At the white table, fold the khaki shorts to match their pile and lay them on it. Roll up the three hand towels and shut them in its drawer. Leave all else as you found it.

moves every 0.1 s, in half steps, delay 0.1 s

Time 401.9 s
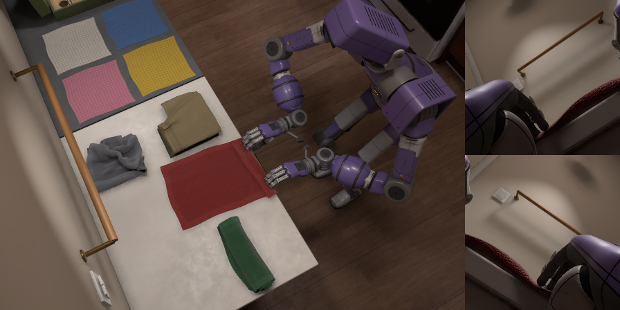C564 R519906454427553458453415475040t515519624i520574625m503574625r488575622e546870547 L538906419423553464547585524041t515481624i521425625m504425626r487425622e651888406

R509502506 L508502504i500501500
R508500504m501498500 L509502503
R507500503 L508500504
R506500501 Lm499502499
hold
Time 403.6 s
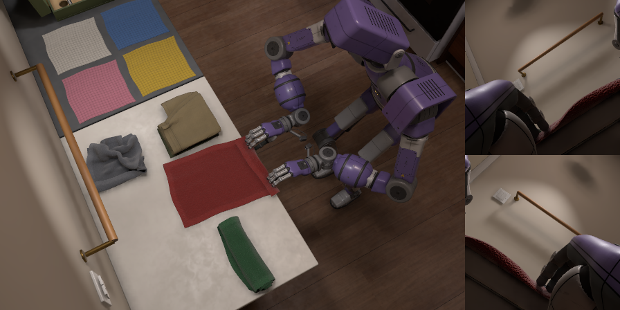C564 R522906455427553458453415475038t515520625i521573625m504573625r488574622e547871547 L540906420423553463547585524039t515481624i521426626m504426625r487426622e653888406

R497496499t500505500i500496500m500495500r500495500 L497496499t500496500i500506500m500505500r500505500
R497496499t500505500i500495500m500494500r500495500 L497498499t500496501i500507500m500505500r500506500
R497496499t500504500i500495500m500494500r500495500 L497498499i500507500m500505500r500506500
R497496499t500504500i500495500m500494500r500494500 L497498499t500496500i500508499m500506500r500506500
R497498499t500505500i500495500m500493499r500494500 L497498499t500494499i500509499m500506499r500506500
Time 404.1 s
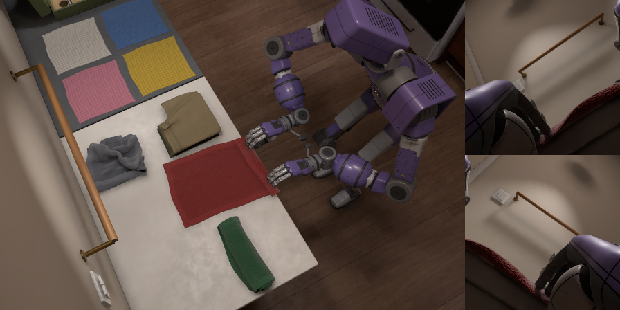C564 R521905455427553458453415475025t515527625i521568626m504567626r488567622e547870548 L539905420423553463547585524027t515475625i521433626m504432626r487434622e652888406

R499498498i500495500m500493499r500494500 L497498499t500494499i500509499m500506499r500506500
R499498498t500504500i500494500m500493499r500494500 L499498498m500506499r500506499
R496496498t499505500i500494500m500494500r500494500 L499498498t499497500i500508499m500505500r500507499
Ri500494500m500494500r500494499 L497500499t499497500i500508499m500505500r500506500
R497498499t500505500i500493500m500494500r500494499 L496498498t500497500i500507499m500505500r500505500
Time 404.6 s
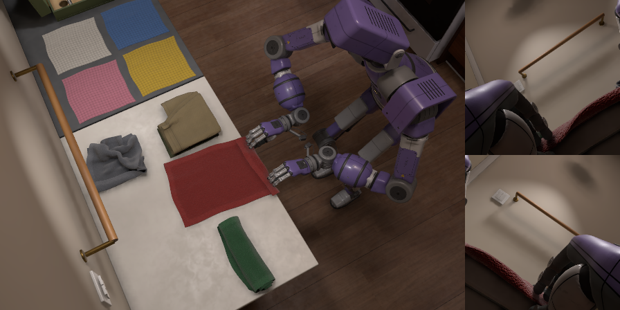C564 R521904455426553458453415475010t515534625i521559626m504559626r487557622e546870548 L539904420423553463547585524011t515468624i522442626m504441625r487443622e652888406

R497498499t500505500i500493499m500493499r500494499 L496498498t500496500i499507499m500505500r501506500
R496498498t500506500i500492499m500493499r500495500 L496500498t500496500i499506499m500505500r501506500
R496498498t500507500i500492499m500493499r500495500 L496500498t500496500i500506499m500505500r500506500
Rt501504499i500492498m500493499r500495500 L497498499t500496500i500506499m500505500r500505499
R497498499i500491497m500492498r500495500 Lt500496500m500506500
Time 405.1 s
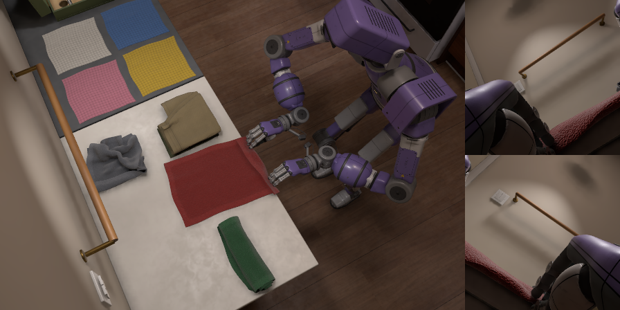C564 R520903455426553458453415475004t514535626i522555627m504554627r487550622e546869548 L538902420423553463547585524000t515463624i521450625m504447626r487451622e652887405

Rt502517495i499489497m500494497 L499500498t500496500m500506500
R499500498t504529489i498485494m501492495 L499500498t500495500
Rt505537484i497481492m501491494 Lt500494500
Lt500493499
Lt500492499
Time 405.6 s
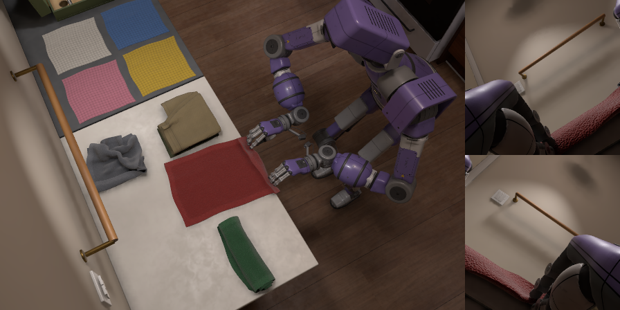C564 R520902455427553458453415475000t513538625i522552626m503552626r487547622e546869548 L538902420423553464547585524000t515460626i521451625m504451627r488453621e652887405

R498502501 Lt501492497i499505498m501505497
Ri498481491 Lt502481493i498511496m501508496
Lt504472486i498516492m501511494
Lt505471486i498518492
hold
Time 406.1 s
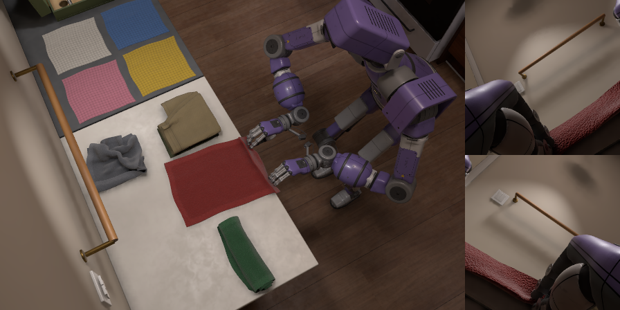C564 R520902455427553458453415475000t512538625i520553626m503552626r487547622e546869548 L538902420423553464547585524000t513455624i521451625m503453625r488453621e652887405

hold
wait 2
L501500497
L502498499t505481491i498510495m502503497r499496501
L503496501t503503499i500492501m501489501r498487502
L504496502t502523501i501477501m500474501r499473502
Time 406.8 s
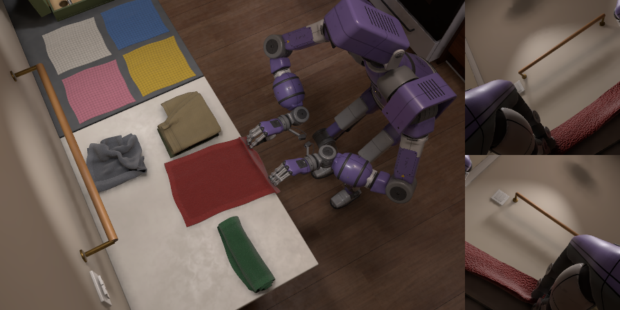C564 R520902455427553458453415475000t512538625i520553626m503552626r487547622e546869548 L539902420423553464547585524000t513454623i522451625m503452625r487451622e652887405

L507496503t501528501i500475500m500475500r500473501
L507496503i499480499m501483499r501484499
L507498503t500512500m501491499r501494498
L505500504m501496500
L501504502
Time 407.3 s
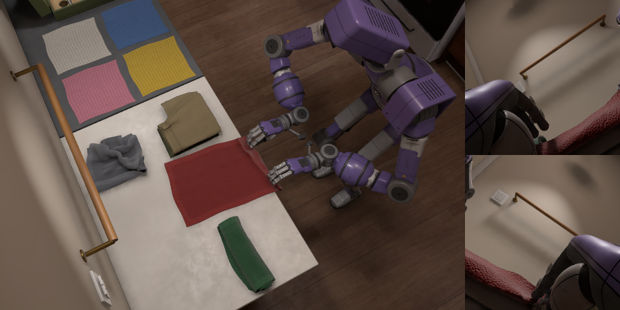C564 R520902455427553458453415475000t512538625i520553626m503552626r487547622e546869548 L540901420424553463547585524043t515482624i521424625m504424625r487423622e654887405

L497508499
L494510499
L493508497
L492506496
L492504496
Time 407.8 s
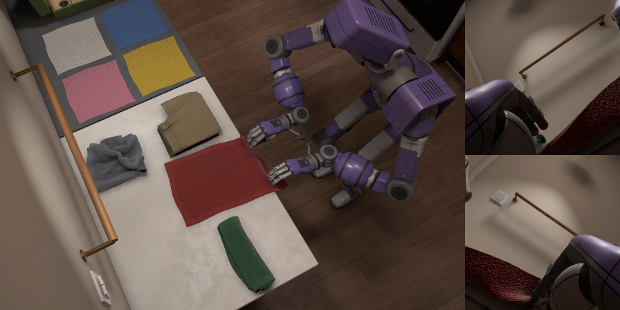C564 R520902455427553458453415475000t512538625i520553626m503552626r487547622e546869548 L540903420424553464547585524045t515484624i521424625m504423625r487423622e653888406

L492502496
L492500496
L489500495
L489502495
L492502496
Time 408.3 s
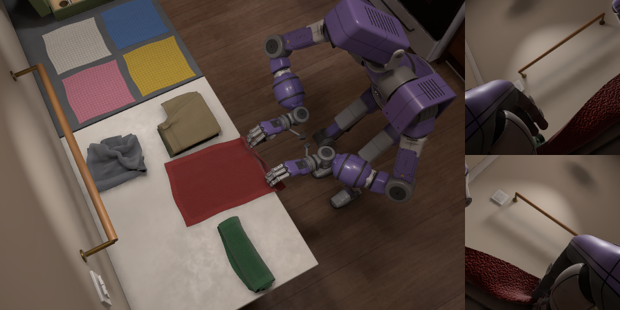C564 R520902455427553458453415475000t512538625i520553626m503552626r487547622e546869548 L537903419423553463547585524045t515484624i521424625m504423625r487423622e651888406

L493500497
L494500499
L496500498
hold
hold
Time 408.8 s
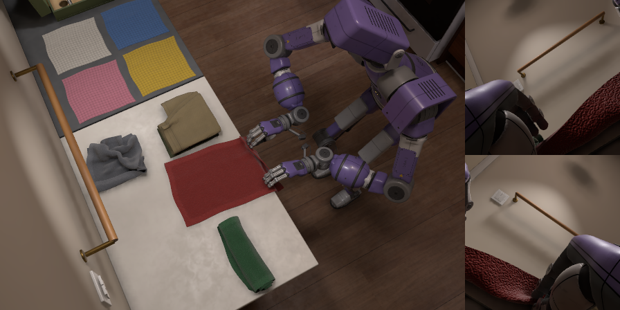C564 R520902455427553458453415475000t512538625i520553626m503552626r487547622e546869548 L536903418423553464547585524045t515484624i521424625m504423625r487423622e650888406

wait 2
L501500502t500497500i500501501m500502500r500502500
L504498502t500494500i500504501m500505500r500505500
L505496504t500494500m500505500
L506494501t500495500i500506500m500505500r500505500e502496492
L506494501t500496500i500507500m500505500r500505500
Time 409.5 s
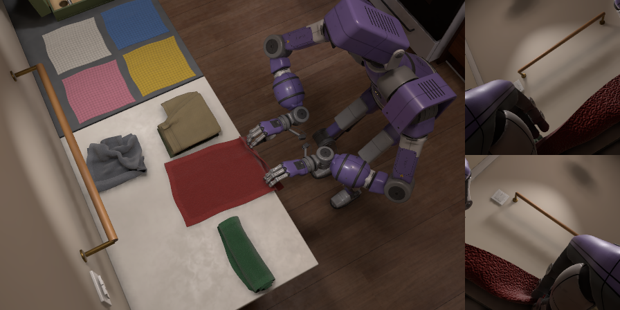C564 R520902455427553458453415475000t512538625i520553626m503552626r487547622e546869548 L537902419424553463547585524033t515477624i521429626m504429625r487429622e651887405

L504494502t500496500i500507500m500505500r500505500
L505498504t500496500i500507500m500505500r500505500
L504500502502500499500t500495500i500507500m500505500r500505500
L504502502t500495500i500507500m500505500r500505500
L505502504t500495500i500507500m500505500r500505500
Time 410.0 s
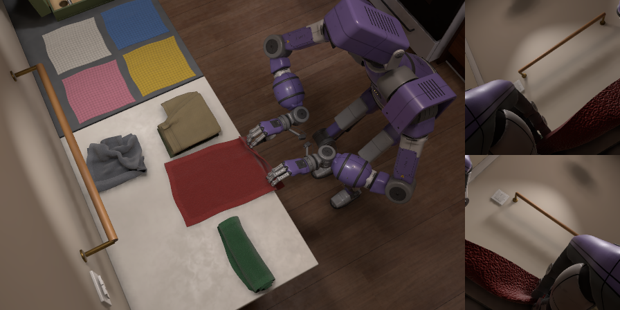C564 R520902455427553458453415475000t512538625i520553626m503552626r487547622e546869548 L538902419424554464548584525019t515472625i521439626m504436625r487436622e652887405

L505500504501500497500t500495500i500507499m500505500r500505500
L504500502t500495500i500507499m500505500r500505500
L506502501t500495500i500507500m500505500r500505500
L507502503502500499500t500495500m500505500r500505500
L505500504t500494500i500507499m500505500r500505500
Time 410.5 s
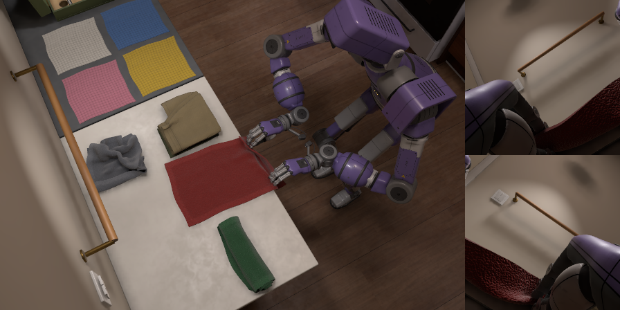C564 R520902455427553458453415475000t512538625i520553626m503552626r487547622e546869548 L540902420425555465549583526006t515467625i521447626m504444626r487445622e653887405

L504500502t500492499m500506499r500505500
Lm500506499r500506500
Lt500495498i499503499m500507499r500506500
hold
Lt501482495i499509497m500503498
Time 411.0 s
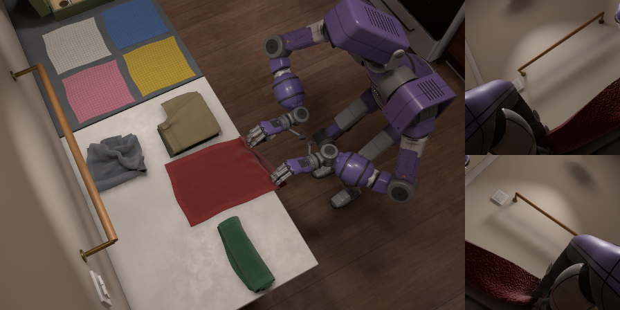C564 R520902455427553458453415475000t512538625i520553626m503552626r487547622e546869548 L540902420425555465549583526004t515469626i521450626m504450626r487452622e653887405

L500500500501500497500t502471490i498514494m500505496
Lt504463485i497519491m501507495
L500500500500500500500
hold
hold
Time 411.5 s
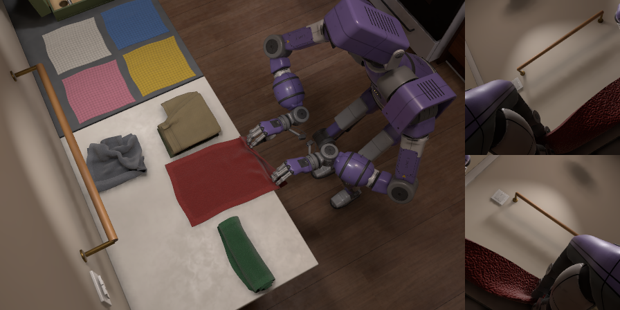C564 R520902455427553458453415475000t512538625i520553626m503552626r487547622e546869548 L540902421425556465549583526000t515463625i522452625m505449626r487453622e653887405

hold
L499498498502500496500m500509495
L497496499505500489500
L496494498509500484500
L496492498511500481500
L496492498513500477500
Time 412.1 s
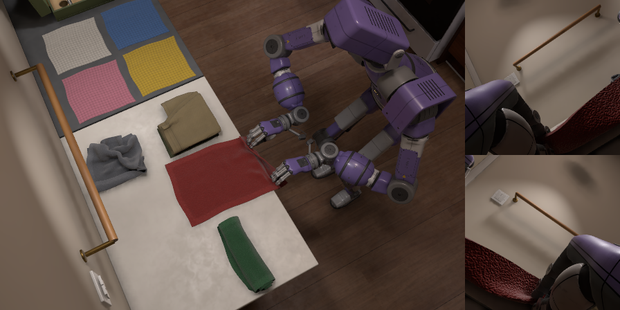C564 R520902455427553458453415475000t512538625i520553626m503552626r487547622e546869548 L540901420430563467556577530000t515463625i522452625m504449625r487453622e652886404

L496492498512500475500e478488481
L495492496512500475500
L495492496514500474500
L495492496514500474500
L494494499514500474500
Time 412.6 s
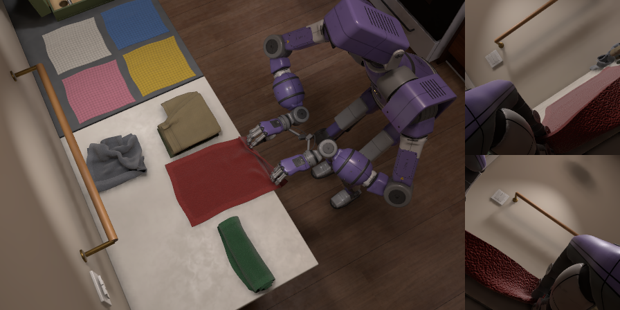C564 R520902455427553458453415475000t512538625i520553626m503552626r487547622e546869548 L540900420447581476572558538000t515463625i522452625m504449625r487453622e646883399

L493494497514500474500
L493494497514500474500
L493494497514500474500
L493496497514500474500
L494496494514500474500e460480491
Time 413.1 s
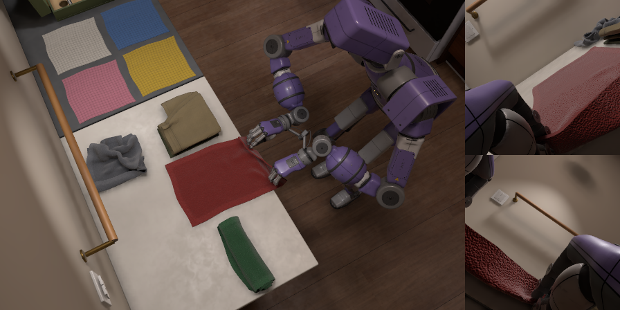C564 R520902455427553458453415475000t512538625i520553626m503552626r487547622e546869548 L539899420468594488583534544000t515463625i522452625m504449625r487453622e636880397

L492496496514500474500e460480491
L492494496512500475500
L492496496512500475500
L492496496514500474500
L492496496514500474500
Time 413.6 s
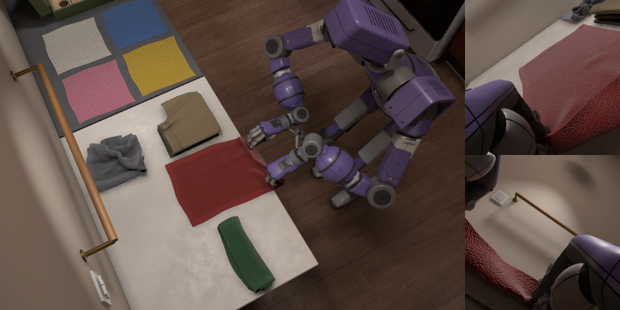C564 R520902455427553458453415475000t512538625i520553626m503552626r487547622e546869548 L538898419491600499588508546000t515463625i522452625m504449625r487453622e626876396

L492498496512500475500
L491498494512500475500
L489500495514500474500
L489500495514500474500
L492500496513500477500
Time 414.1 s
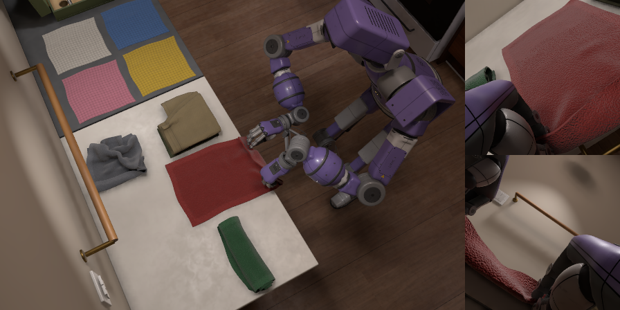C564 R520902455427553458453415475000t512538625i520553626m503552626r487547622e546869548 L536898418518598513587478545000t515463625i522453625m504449625r487453622e615872398

L492500496512500475500
L489502495514500474500
L489502495514500474500
L491502494512500475500
L491502494512500475500
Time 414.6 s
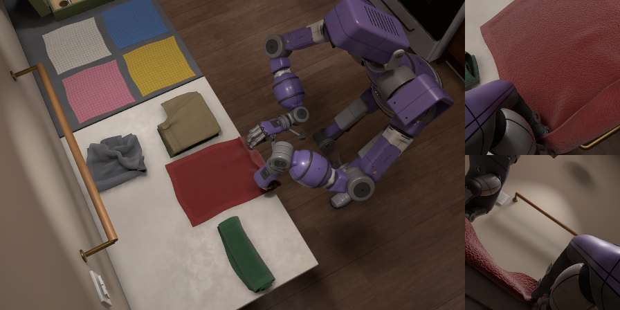C564 R520902455427553458453415475000t512538625i520553626m503552626r487547622e546869548 L535898418540588525578453541000t515463625i522453625m504449625r487453622e605866401

L491504494510500479500
L492502496509500484500
L494502499507500488500
L496502498504500492500
L499502498501500494500
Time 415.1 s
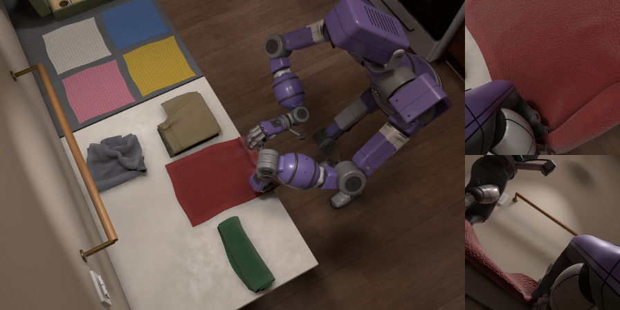C564 R520902455427553458453415475000t512538625i520553626m503552626r487547622e546869548 L534898417552580531571440536000t515463625i522453625m504450625r487453622e598862404

hold
L500500500500500500500
hold
L499500498499500503500i497515493m501507497
L500500500493500512500t503480491i498505497m500499499r500493501
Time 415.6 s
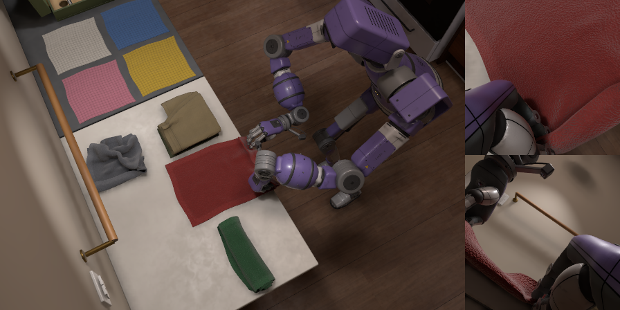C564 R520902455427553458453415475000t512538625i520553626m503552626r487547622e546869548 L533898417552580531571440537000t514463625i521453625m504449625r487453622e598861404

L503498501488500522500t501502498i500486502m500486501r499483501
L500498500485500527500t501518499i500473501m500474501r499474501
L498496497484498530500t502522500i500473500m500477500r500477500e537518480
L496498498486500529500i499480498r501487499
L497498499486500529500t500508500i500492499r501494499
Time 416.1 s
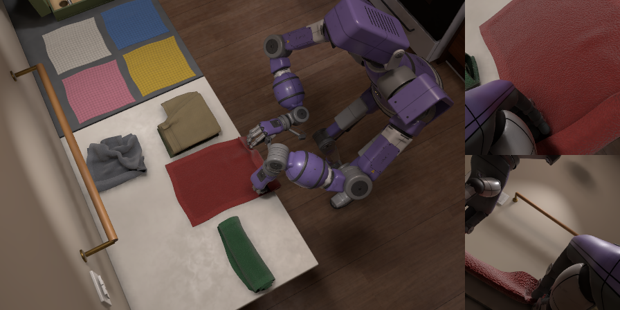C564 R520902455427553458453415475000t512538625i520553626m503552626r487547622e546869548 L532898416528594519583466543045t515484624i521424625m504423625r487424622e607867399

L497496499486500529500t500501500m500499500
L496496498486500526500
L493500497488500522500
L492502496491500518500
L491504497491500516500
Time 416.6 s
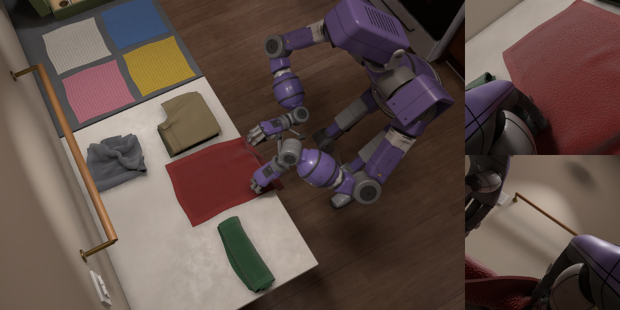C564 R520902455427553458453415475000t512538625i520553626m503552626r487547622e546869548 L530897415509599509588488546046t515484624i521422625m504423625r487423622e615871397

L491502497491500516500
L492502496492500517500
L492502496492500517500
L492502496491500516500
L492502496491500516500
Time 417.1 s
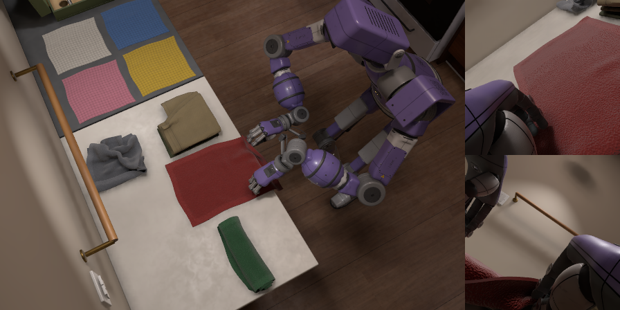C564 R520902455427553458453415475000t512538625i520553626m503552626r487547622e546869548 L527898414494600501589505546046t515483624i521422625m504423625r487423622e619873397

L492502496492500517500
L492502496491500516500
L496502498494500509500
L497502499498500504500
hold
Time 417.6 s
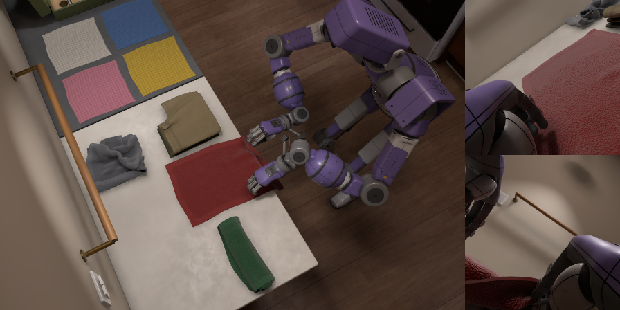C564 R520902455427553458453415475000t512538625i520553626m503552626r487547622e546869548 L526898413483598495587518546046t515483624i521422625m504423625r487423622e622875397

L500500500
R500502500t506532486r500500499
R507502503t505520492i500490496m501498498r500507501 L500496500
R514500507t503497498i501510500m501513499r499521502e498500501 L500492500
R522496512502500496500t502479499i501523499m501522500r498530501 L498488501502500499500e493490493
R525492512503500491500t502475500i500523499m501519499r500520500 L497486499502500496500
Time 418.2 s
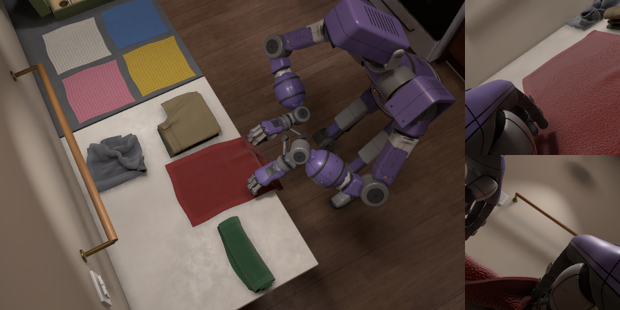C564 R522902456427554458453416475005t514538624i521558626m503559625r486561624e546869549 L526897413483598495587517546046t515483624i521422625m504423625r487423622e622875397

R522488512507500486500t501479500i500518499m501514500r502508498 L496488498502500496500
R514486510511500481500t500492500i500506500r502504498 L496492498
R506480506512500475500t500499500m500503500 L496492498501500497500
R500478500514500474500i500499500 L495494496
R495472496514500474500 L493494497501500497500
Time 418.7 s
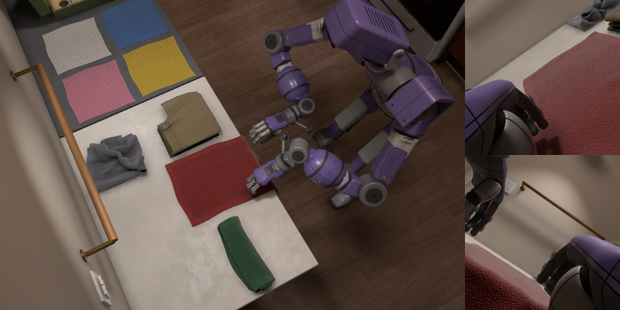C564 R527899458438569463439428468047t515515624i521578626m504578625r488578622e544865553 L525894412486599497588514546046t515483624i521422625m504423625r487423622e619873396

R491466494514500474500e475466495 L492494496
R486462493514500474500e473460492 L492494496502500499500
R481462489514500474500e473460489 L491494494502500496500
R478468488513500477500 L488496493
R478474488512500478500 L488498493501500497500
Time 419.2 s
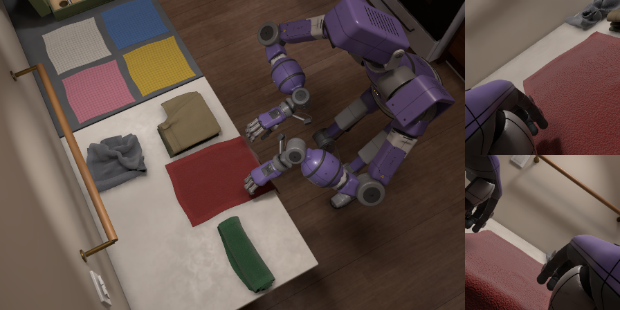C564 R524890457456586473424449460047t515516624i521577625m504578625r488578621e537855551 L522893411488599498588511546046t515483624i521422625m504423625r487423622e616871396

R477486487510500479500 L488498493502500499500
R473494485511500481500 L487498494502500499500
R466498482509500482500 L486500493501500497500
R459496479508500483500 L486500493501500497500
R457498478509500484500e486476476 L484500491502500496500
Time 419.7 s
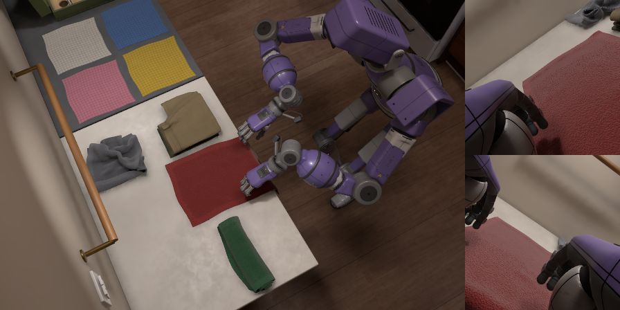C564 R517888453473595482416468456047t515516624i521577625m504578625r488578621e534850547 L519892409491600499588509546046t515483624i521422625m504423625r487423622e613869397

R456498477509500484500e487476473 L484500491
R456498477507500486500e489480473 L484502491502500499500
R453498476506500487500 L483502492502500499500
R456498477505500489500 L482500491501500497500
R458500477505500489500 L482500491501500497500
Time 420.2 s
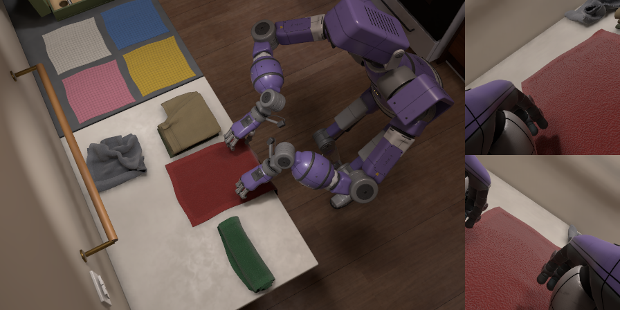C564 R504888446488599489413484454047t515516624i521577625m504578625r488578621e531845539 L514893407493600500589506546046t515483624i521422625m504423625r487423622e609867398

R459504479506500491500 L482504491501500497500
R462506480506500491500 L482504491501500497500
R463512481506500491500 L481504489503500498500
R463516481504500492500 L481508489503500498500
R463520481503500493500e499496467 L481510489501500497500
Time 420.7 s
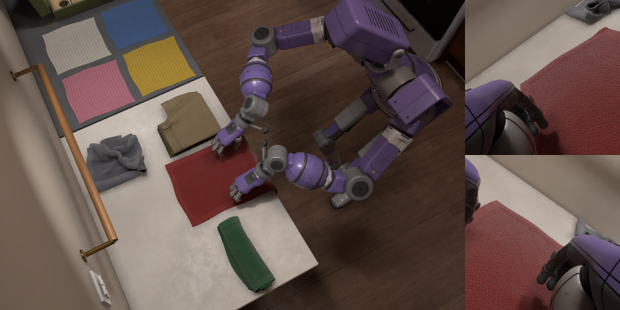C564 R495890442496600494412494453047t515516624i521577625m504578625r488578621e530843530 L510894405496600502589503546046t515483624i521422625m504423625r487423622e605865400

R466522482503500493500e500496468 L481508489501500497500
R470524484e502500470 L482508491
R477520487502500496500 L486506493502500499500
R482514491 L488504493
R487508494 L492504496
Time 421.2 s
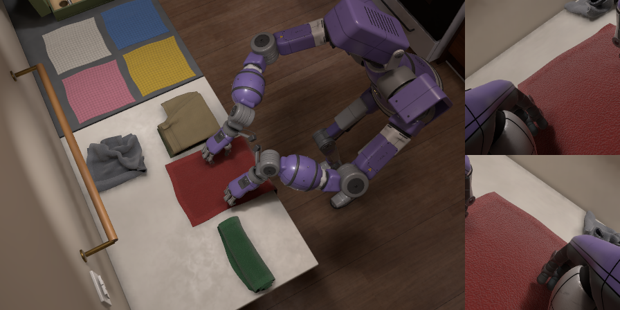C564 R487895437501600497412500453047t515516624i521577625m504578625r488578621e531843523 L505896402498600503589500546046t515483624i521422625m504423625r487423622e601863402

hold
hold
L500500500
R500502500
hold
R500506500 L500506500
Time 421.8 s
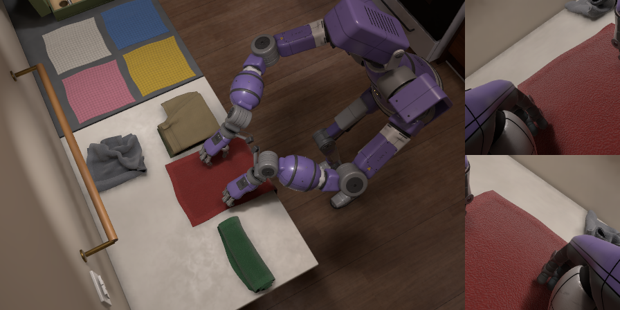C564 R486896437501600497412500453047t515516624i521577625m504578625r488578621e531843522 L504896402498600503589501546046t515483624i521422625m504423625r487423622e601863402

R500512500 L500512500
R500516500 L500516500
R500516500 L498516501
R500516500 L498516501
R500514500 L500514500
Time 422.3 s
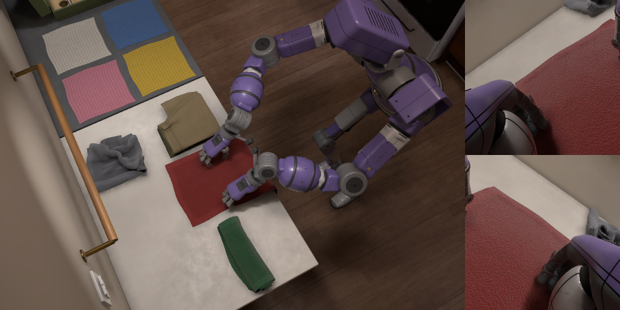C564 R486900437501600497412500453047t515516624i521577625m504578625r488578621e531845522 L504900402498600503589500546046t515483624i521422625m504423625r487423622e601864403

R500508500
hold
hold
R496504498m500499500 L498504497
R492504496t500501500 L494504494
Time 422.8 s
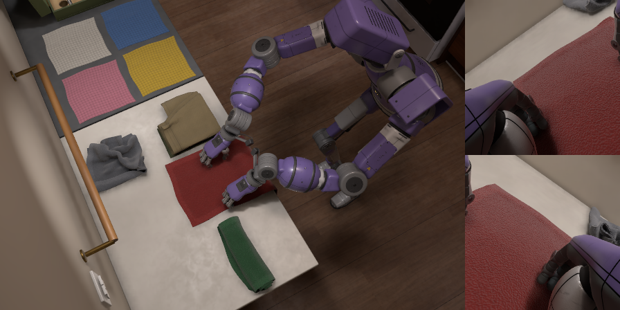C564 R486901437501600497412499453046t515515624i521577625m504577625r488578621e532846521 L504901402498600503589501546046t515484624i521423625m504423625r487423622e601864403

R489504491 L489504491501498497500t499500500m500500501
R485504488 L486504490
R482504488i499500500m500501501 L485504488i500500501
R482502488t500502500m500502501 L484504487m500498501
R481502486 L484504487m500497501
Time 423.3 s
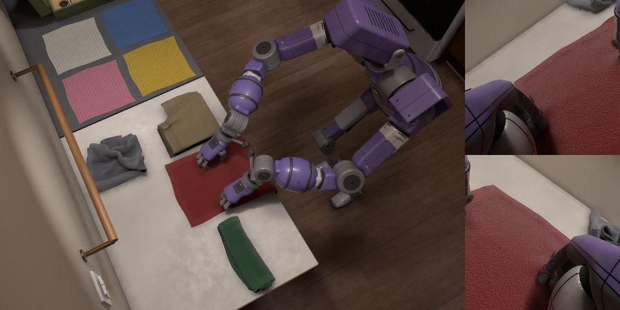C564 R482901434501600497412500453046t515516624i521577625m504576625r488578621e532845517 L501901399499600503588500547045t515484624i521424626m504425625r487423622e598862404

R480504485500498500500 L484504487500498500500m500496501
R481504486t500502500 L484504487
R482504488i501501500m500502500 L484504487t500499500i499498500
R485504488 L485504488
R486504490m499503501 L489504491m500497501
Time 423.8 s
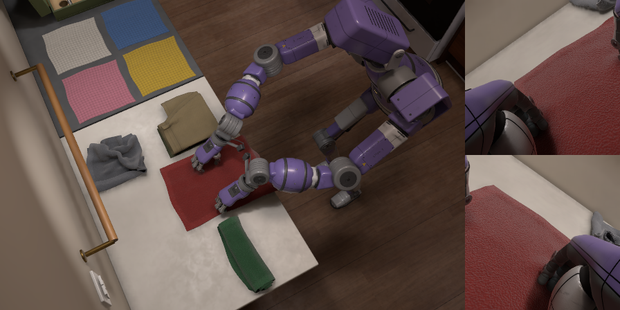C564 R477901431501600497412500453045t515516624i521577625m504577625r488578621e533844511 L497901396499600503588500547046t515484624i520423626m504423625r487423622e594859406

R490504492 L490504492t501499500
R491504494
L496504498i501499500
hold
Rt501501500i500501501m501502500 Li501499499m500497500
